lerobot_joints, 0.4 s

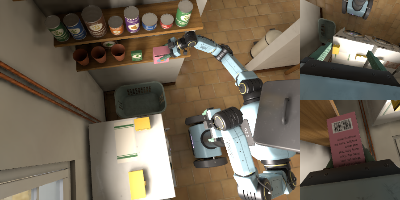R joints 2 64 30 102 69 -70 -2, 471 -571 343, 82 1 -58, -1 100 0, 59. L joints 128 0 -80 67 -56 111 -103, 353 -52 550, 0 0 -100, 0 100 0, 110. Torso joints 381. Camera 639 10 1355, -5 -27 -96, -99 15 1
{"right_j1.pos": 2.1, "right_j2.pos": 64.3, "right_j3.pos": 30.4, "right_j4.pos": 101.9, "right_j5.pos": 69.1, "right_j6.pos": -69.7, "right_j7.pos": -2.1, "right_grip.pos": 53, "left_j1.pos": 128.5, "left_j2.pos": -0.4, "left_j3.pos": -80.2, "left_j4.pos": 66.9, "left_j5.pos": -56.0, "left_j6.pos": 111.2, "left_j7.pos": -102.7, "left_grip.pos": 100, "t1.pos": 381.4}

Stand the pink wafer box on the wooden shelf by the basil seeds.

{"right_j1.pos": 4.0, "right_j2.pos": 65.5, "right_j3.pos": 30.6, "right_j4.pos": 90.7, "right_j5.pos": 73.5, "right_j6.pos": -68.2, "right_j7.pos": -12.6, "right_grip.pos": 45, "left_j1.pos": 128.5, "left_j2.pos": -0.3, "left_j3.pos": -80.2, "left_j4.pos": 67.0, "left_j5.pos": -56.0, "left_j6.pos": 111.2, "left_j7.pos": -102.7, "left_grip.pos": 100, "t1.pos": 381.4}
